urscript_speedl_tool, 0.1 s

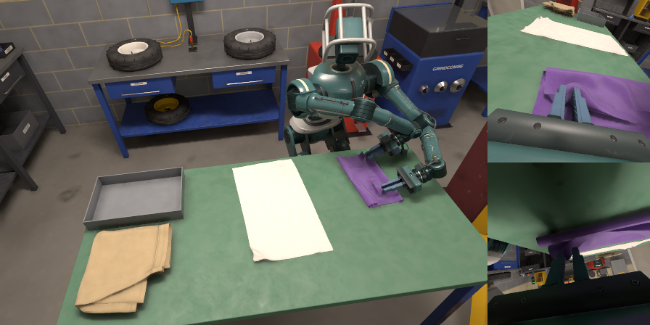R 536 964 1041, -81 58 -10, 13 1 -99, 14. L 543 964 838, -92 38 -12, -13 0 99, 12. Base. Camera 1823, -3 69 73, 100 5 0

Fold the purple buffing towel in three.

speedl(in_tool([0.002, -0.019, -0.003, 0.01, 0.08, -0.02]), a=5) # right
rq_move(204) # right
speedl(in_tool([-0.003, -0.012, -0.011, 0.02, -0.03, 0.08]), a=5) # left
rq_move(206) # left
set_base([0.000, 0.000, 0.00])
